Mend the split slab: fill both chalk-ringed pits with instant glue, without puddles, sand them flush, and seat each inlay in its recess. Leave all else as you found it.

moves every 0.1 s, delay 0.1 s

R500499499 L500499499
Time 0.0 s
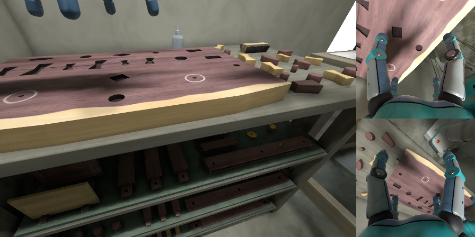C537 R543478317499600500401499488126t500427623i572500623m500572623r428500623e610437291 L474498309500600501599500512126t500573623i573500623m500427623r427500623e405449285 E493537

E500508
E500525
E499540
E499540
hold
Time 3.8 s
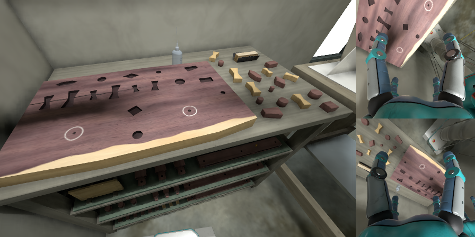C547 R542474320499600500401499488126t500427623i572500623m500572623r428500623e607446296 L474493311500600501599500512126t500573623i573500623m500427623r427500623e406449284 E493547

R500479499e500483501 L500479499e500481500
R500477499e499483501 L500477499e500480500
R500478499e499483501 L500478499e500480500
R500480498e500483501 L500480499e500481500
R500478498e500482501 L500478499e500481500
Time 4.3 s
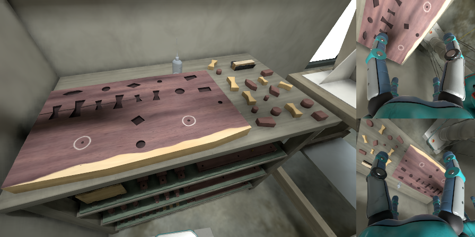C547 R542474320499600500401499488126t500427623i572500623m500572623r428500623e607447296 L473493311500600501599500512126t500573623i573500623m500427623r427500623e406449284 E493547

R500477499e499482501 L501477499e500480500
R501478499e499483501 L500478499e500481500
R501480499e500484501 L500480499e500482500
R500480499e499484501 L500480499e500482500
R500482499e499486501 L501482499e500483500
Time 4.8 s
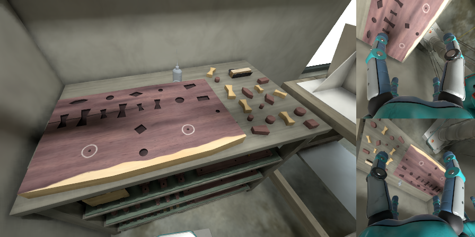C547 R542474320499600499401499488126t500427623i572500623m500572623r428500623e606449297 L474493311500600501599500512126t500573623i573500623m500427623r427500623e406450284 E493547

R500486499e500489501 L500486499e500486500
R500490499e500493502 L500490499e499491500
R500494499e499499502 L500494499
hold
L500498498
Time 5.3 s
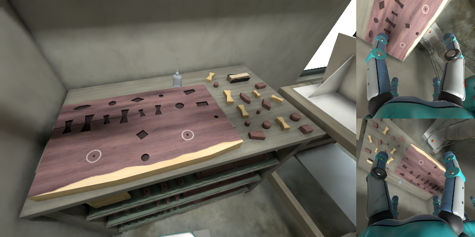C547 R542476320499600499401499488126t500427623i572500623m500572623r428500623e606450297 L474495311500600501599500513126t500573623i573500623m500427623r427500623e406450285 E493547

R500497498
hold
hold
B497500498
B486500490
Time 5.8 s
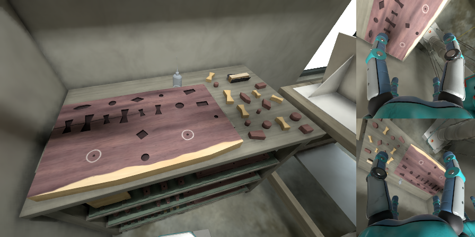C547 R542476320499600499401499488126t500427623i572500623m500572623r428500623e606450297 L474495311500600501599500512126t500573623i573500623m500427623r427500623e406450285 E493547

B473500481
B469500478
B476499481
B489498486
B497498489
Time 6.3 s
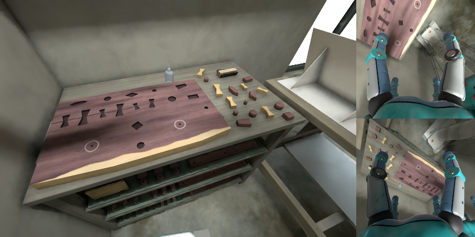C547 R542475320499600501401499488126t500427623i572500623m500572623r428500623e605451301 L474494311500600502599500512126t500573623i573500623m500427623r427500623e405450287 E493547

B500499488
B501499481
B501498476
R502496493 B501497471
L501499501 B502496462
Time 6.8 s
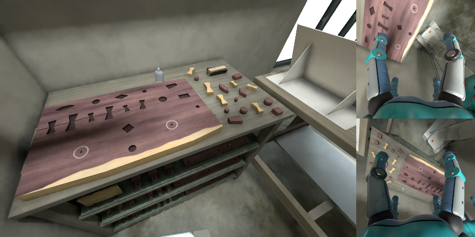C547 R542475320499600500401499488126t500427623i572500623m500572623r428500623e605451299 L474495311500600501599500513126t500573623i573500623m500427623r427500623e405450284 E493547

R501501504 B503496454
B503495449
B503493446
B504491443
B505488439
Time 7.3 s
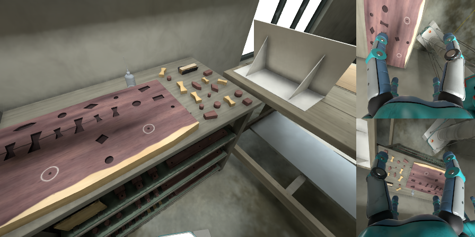C547 R543476320499600500401499488126t500427623i572500623m500572623r428500623e604451300 L474495311500600501599500513126t500573623i573500623m500427623r427500623e405450283 E493547

L501499501 B505486433
L502499501 B506485429
R501498498 B507482428
R501498498 B508479432
B507476436
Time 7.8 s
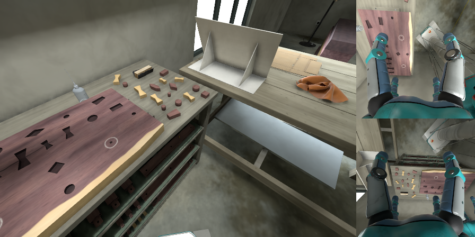C547 R543475320499600500401499488126t500427623i572500623m500572623r428500623e604451300 L474495311500600501599500513126t500573623i573500623m500427623r427500623e404450282 E493547

B507473437
B507471437
B507468440
B506465442
B505462444
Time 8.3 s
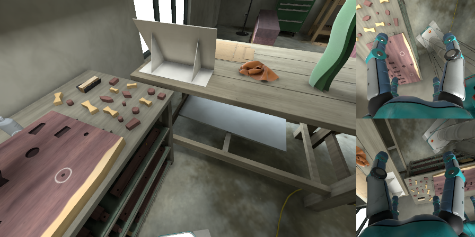C547 R543476320499600500401499488126t500427623i572500623m500572623r428500623e604451300 L474495311500600501599500513126t500573623i573500623m500427623r427500623e405450281 E493547

B505460446
B505457450
B504454453
B503452457
B503449462
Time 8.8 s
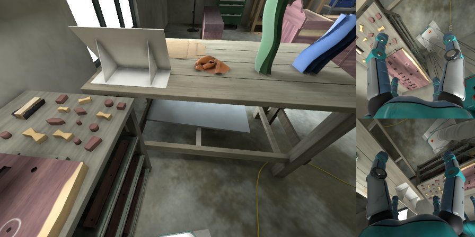C547 R543476320499600500401499488126t500427623i572500623m500572623r428500623e604451299 L474495311500600501599500513126t500573623i573500623m500427623r427500623e405450282 E493547

B502447467
R500499500 B501445472
B500443479
L500499499 B500441486
B499439492
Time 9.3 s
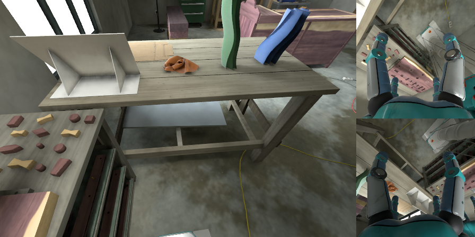C547 R543476320499600500401499488126t500427623i572500623m500572623r428500623e605451298 L474495311500600501599500513126t500573623i573500623m500427623r427500623e406450283 E493547

B498438498
R499498498 B497437500
B496437498
B500438489
B511439477
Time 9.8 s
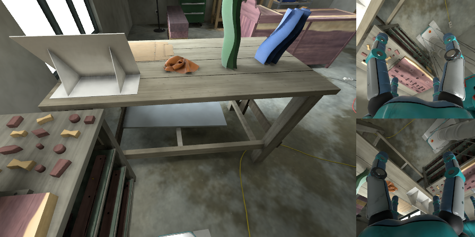C547 R542476320499600499401499488126t500427623i572500623m500572623r428500623e606451299 L474495311500600501599500513126t500573623i573500623m500427623r427500623e406450284 E493547

B528438501
B541441520
L493502507 B549442523
B555443523
R502498496 L502497495 B558444523
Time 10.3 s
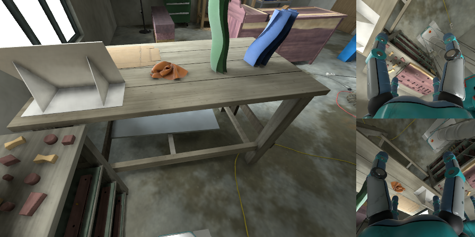C547 R543476320499600499401499488126t500427623i572500623m500572623r428500623e608450293 L474495311500600501599500513126t500573623i573500623m500427623r427500623e408450281 E493547

B557445523
R500499500 B553446523
B545447522
B533447523
B519447524
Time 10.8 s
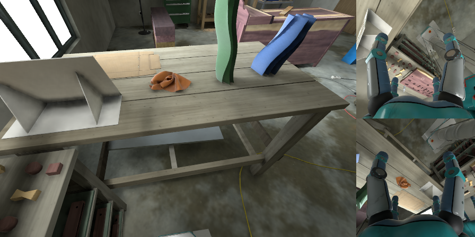C547 R543476320499600499401499488126t500427623i572500623m500572623r428500623e607450294 L474495311500600500599500513126t500573623i573500623m500427623r427500623e407450281 E493547

B508447526
B503447529
B500449516
B499450502
B500451505
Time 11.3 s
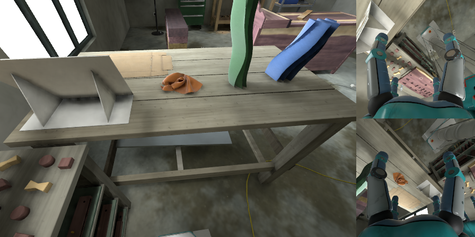C547 R543475320499600500401499488126t500427623i572500623m500572623r428500623e607451298 L474495311501600501599499513126t500573623i573500623m500427623r427500623e407450285 E493547

B500451516
B499451529
B498452532
B496454524
R503499500 L503499500 B496455530
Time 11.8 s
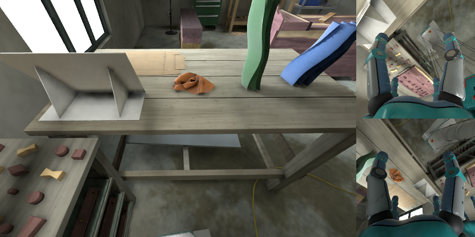C547 R543475320499600500401499488126t500427623i572500623m500572623r428500623e608451296 L474495311500600501599499513126t500573623i573500623m500427623r427500623e408450286 E493547

B495456532
B495458538
B493460541
B492461548
B491464545
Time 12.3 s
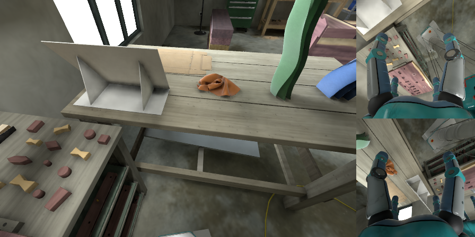C547 R542476320499600499401499488126t500427623i572500623m500572623r428500623e608450294 L474495311500600501599500513126t500573623i573500623m500427623r427500623e408450288 E493547

B491467541
R500499499 B491470546
L499499500 B491472551
R499499500 B492474556
B492477557
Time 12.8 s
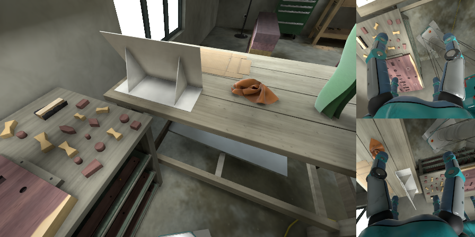C547 R542476320499600500401499488126t500427623i572500623m500572623r428500623e608451295 L473495311500600501599500513126t500573623i573500623m500427623r427500623e408450288 E493547

B492480561
B492482565
R499499500 B493485569
L499499499 B494488571
B494490576
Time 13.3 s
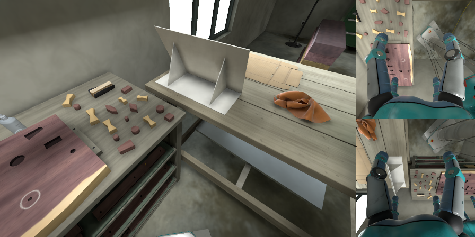C547 R542476320499600500401499488126t500427623i572500623m500572623r428500623e607451295 L473495311500600501599500512126t500573623i573500623m500427623r427500623e408450288 E493547

B494493580
B496496581
L500498499 B496499583
B497502588
B498504589
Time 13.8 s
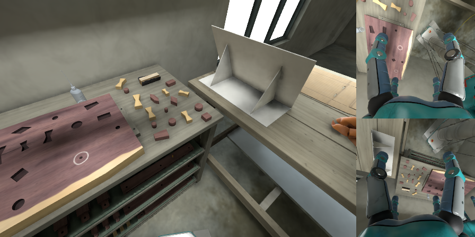C547 R542476320499600499401499488126t500427623i572500623m500572623r428500623e608451295 L473495311500600501599500513126t500573623i573500623m500427623r427500623e408450288 E493547

R499499500 B498507589
B497510588
L500499499 B497513587
B497516587
B497519584
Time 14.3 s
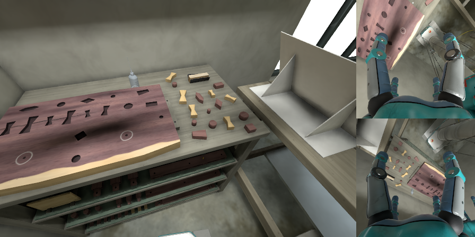C547 R542476320499600500401499488126t500427623i572500623m500572623r428500623e608451294 L473495311500600501599500513126t500573623i573500623m500427623r427500623e408450288 E493547

R499499500 B496522579
L500499500 B495525577
B494528575
B494531576
B495534580
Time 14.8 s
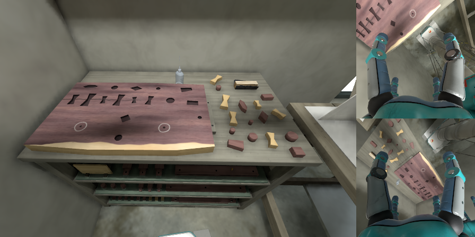C547 R542476320499600499401499488126t500427623i572500623m500572623r428500623e607451296 L473495311500600501599500512126t500573623i573500623m500427623r427500623e407450287 E493547

B496536583
R498499500 B498539579
B499541581
B502543576
B503546565
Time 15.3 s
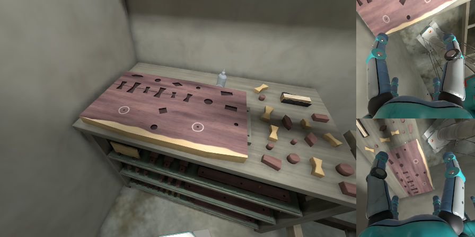C547 R542476320499600500401499488126t500427623i572500623m500572623r428500623e607451295 L473495311500600501599500512126t500573623i573500623m500427623r427500623e407450288 E493547

B503548549
B503550540
R505498496 B502552543
B502554537
B502556535
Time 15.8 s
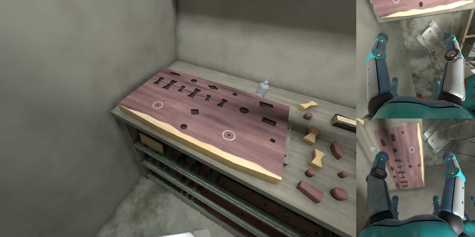C547 R542476320499600500401499488126t500427623i572500623m500572623r428500623e606451297 L473495311500600501599500512126t500573623i573500623m500427623r427500623e406450286 E493547

B501557535
B501558525
B501559527
B501560528
B501563512
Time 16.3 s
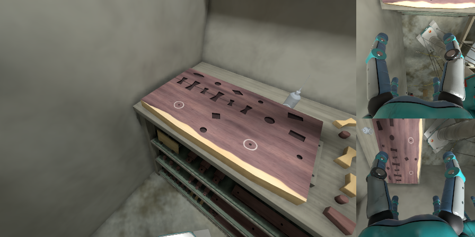C547 R542476320499600500401499488126t500427623i572500623m500572623r428500623e606451296 L473494311500600501599500513126t500573623i573500623m500427623r427500623e406450286 E493547

B501564505
B500564511
B500564506
B500565502
B500565503
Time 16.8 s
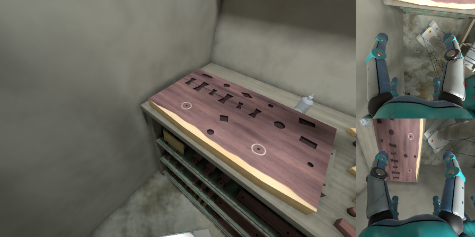C547 R542476320499600500401499488126t500427623i572500623m500572623r428500623e605450298 L473495311500600501599500513126t500573623i573500623m500427623r427500623e405450284 E493547

R501499500 B503565510
B509566522
B515567515
B513567506
hold
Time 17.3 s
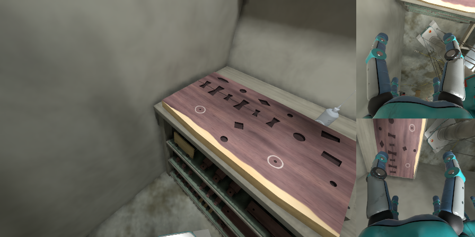C547 R542475320499600500401499488126t500427623i572500623m500572623r428500623e607450295 L473495311500600501599500513126t500573623i573500623m500427623r427500623e407450284 E493547

hold
L504496491
hold
L496500502
hold
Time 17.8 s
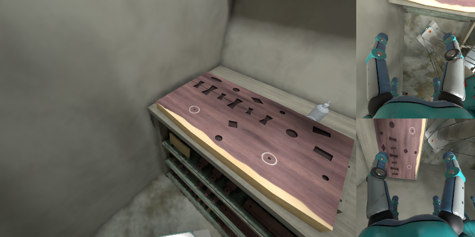C547 R542475320499600500401499488126t500427623i572500623m500572623r428500623e606451298 L473494311500600501599500512126t500573623i573500623m500427623r427500623e406450287 E493547

hold
hold
hold
R501498496
L498500499 B501499509
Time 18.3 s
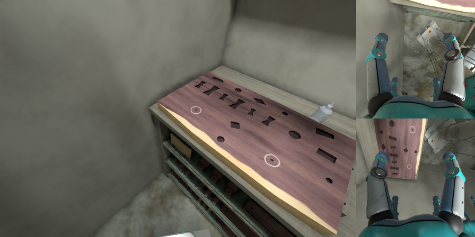C547 R542475320499600500401499488126t500427623i572500623m500572623r428500623e605450298 L473495311500600501599500512126t500573623i573500623m500427623r427500623e405450284 E493547

R495503502e496507502 L496504501e498505499
R497509503500499500500e495515503 L497509501500499500500e497512499
R498516503e495522503 L499515499e498518500
R501518496e498525502 L501518496e500523501
R503523493500501500500e502528500 L503523496e502526502
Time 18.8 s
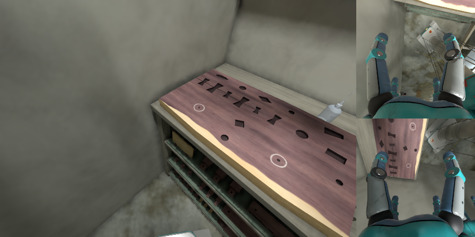C547 R541476321499600499401499487126t500427623i572500623m500572623r428500623e604451298 L472495311500600501599500513126t500573623i573500623m500427623r427500623e405449283 E493547

R504525497e502528500 L503525500500501500500e502525502
R502521501e501523500 L501521502e501521501
R500518500e500520500 L500518501e500519500
R500518498e499522501 L500518498e500521500
R500516497e499522501 L501517498e500521500
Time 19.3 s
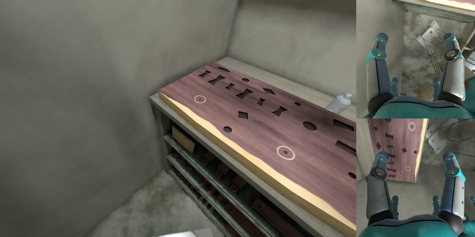C547 R542477320499600499401499488126t500427623i572500623m500572623r428500623e605453298 L473497311500600501599500512126t500573623i573500623m500427623r427500623e405451284 E493547

R500519499e499522501 L501519499e500521500
R500520500e500522500 L500520500e500522500
R500521499e500522500 L499521499e500523500
R500520498e500522500 L500520498e500523500
R501520498e500523500 L500520498e500523501
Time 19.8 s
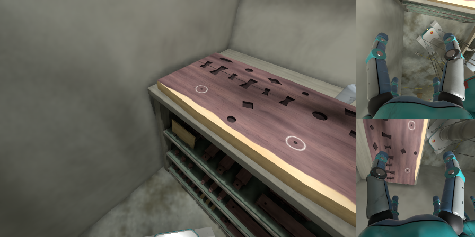C547 R542477320499600499401499488126t500427623i572500623m500572623r428500623e604454299 L473496311500600501599500512126t500573623i573500623m500427623r427500623e405451285 E493547

R501519499e500522500 L500519499e500522501
R500520499e500521501 L500519500e500522500
R500517499e499519501 L500516499e500520500
R500511499e499515501 L500511499e500516500
R500504499e499508501 L500505499e502511501
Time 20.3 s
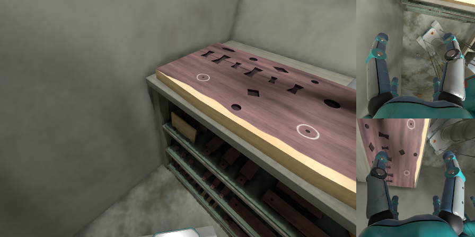C547 R542476320499600499401499488126t500427623i572500623m500572623r428500623e604454299 L473495311500600501599500512126t500573623i573500623m500427623r427500623e405451285 E493547

Le499504500
hold
hold
hold
hold
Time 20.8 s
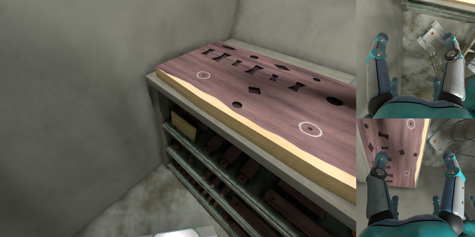C547 R542475320499600499401499488126t500427623i572500623m500572623r428500623e604454299 L473495311500600501599500512126t500573623i573500623m500427623r427500623e405452285 E493547

E490496
E466487
E433475
E402464
E382456
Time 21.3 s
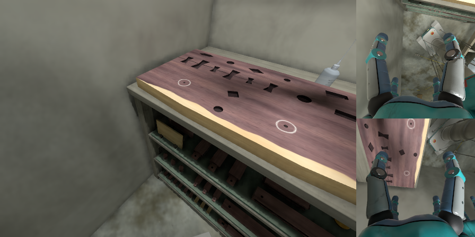C543 R526477325499600499404499471126t500427623i572500623m500572623r428500623e590456315 L459496304500600501596500529126t500573623i573500623m500427623r427500623e397454267 E483543

E378455
E391459
E420470
hold
hold
